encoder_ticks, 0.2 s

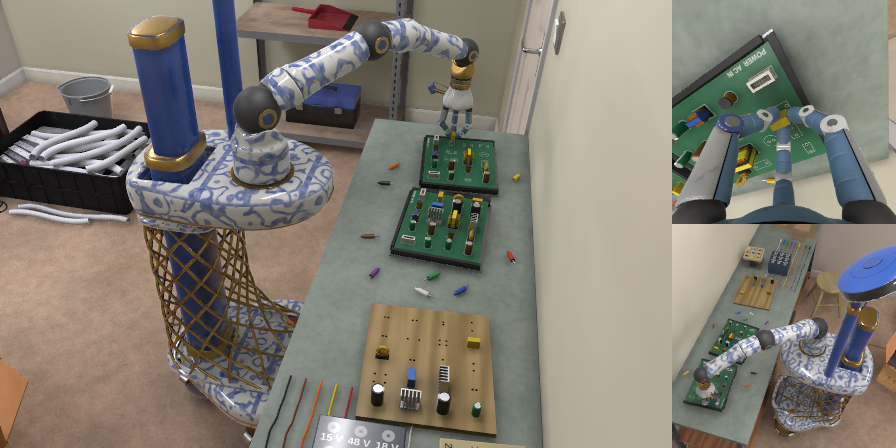R joints -47 67 -5 46 5 68 9, 512 446 59, 0 0 -100, 83 55 -1, 10, tips 0 -13 146, 11 6 146, -12 6 146. Torso joints 538. Base. Camera 517 -1204 940, -17 78 -61, 98 22 0
1519,2805,1989,2570,2106,2823,2149,10,0,-13,146,11,6,146,-12,6,146,538,0,0,2048

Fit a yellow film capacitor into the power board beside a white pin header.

1520,2811,1990,2562,2107,2828,2149,0,0,-7,143,4,2,142,-5,0,142,538,0,0,2048
